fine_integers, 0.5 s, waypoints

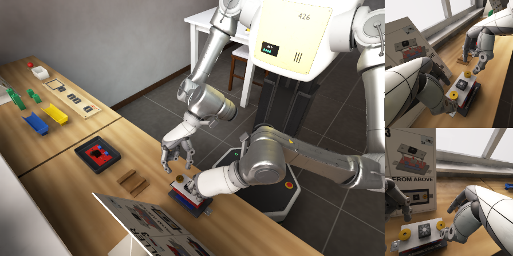R 618 -54 110, 20 28 -94, 81 -59 0, 26, tips 14 21 134, 17 80 135, 7 47 80, -11 43 71. L 621 53 110, -20 -28 -94, -81 58 0, 27, tips 14 -21 134, 16 -80 135, 6 -47 80, -11 -44 71. Base. Camera 924 274 690, -55 -49 -68, -66 75 0
61807,-5444,11043,-26237,-13368,-4692,2640,1374,2116,13403,1675,8029,13508,704,4722,8012,-1065,4344,7126,62053,5327,10985,12898,-25120,2336,2676,1366,-2075,13419,1632,-8043,13528,641,-4700,8001,-1076,-4388,7121,0,0,0

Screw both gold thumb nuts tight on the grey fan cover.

57029,-14197,14748,-23852,-16722,-4185,2638,1392,2137,13396,1677,8089,13495,676,4725,7933,-1090,4322,7141,57052,14145,14743,16263,-23258,2879,2624,1322,-2071,13408,1621,-8004,13523,637,-4734,8028,-1077,-4394,7045,-19,21,2
